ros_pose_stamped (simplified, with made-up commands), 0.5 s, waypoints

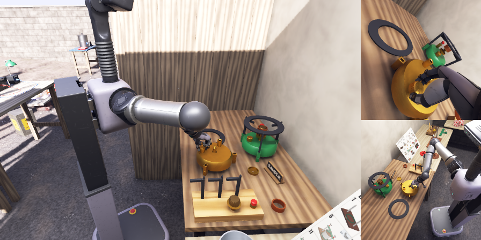R 396 -196 92, -1 0 -100, 99 -13 -1, 24, tips 12 21 104, 20 57 105, 5 57 105, -8 34 51. Base. Camera -122 -831 697, 46 75 -48, 85 -53 -1
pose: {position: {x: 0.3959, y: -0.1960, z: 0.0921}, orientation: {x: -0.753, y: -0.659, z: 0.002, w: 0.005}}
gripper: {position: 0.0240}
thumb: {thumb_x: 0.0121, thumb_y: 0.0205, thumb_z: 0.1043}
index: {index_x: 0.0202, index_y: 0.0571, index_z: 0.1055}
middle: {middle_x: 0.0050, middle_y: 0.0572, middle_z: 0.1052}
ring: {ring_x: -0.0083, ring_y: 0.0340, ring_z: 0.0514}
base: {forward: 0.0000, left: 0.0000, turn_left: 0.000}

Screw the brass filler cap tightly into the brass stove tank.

pose: {position: {x: 0.3961, y: -0.1956, z: 0.0920}, orientation: {x: -0.992, y: -0.126, z: 0.002, w: -0.001}}
gripper: {position: 0.0096}
thumb: {thumb_x: 0.0144, thumb_y: 0.0364, thumb_z: 0.1002}
index: {index_x: 0.0184, index_y: 0.0470, index_z: 0.1028}
middle: {middle_x: 0.0046, middle_y: 0.0496, middle_z: 0.1029}
ring: {ring_x: -0.0083, ring_y: 0.0350, ring_z: 0.0483}
base: {forward: 0.0001, left: 0.0001, turn_left: 0.000}
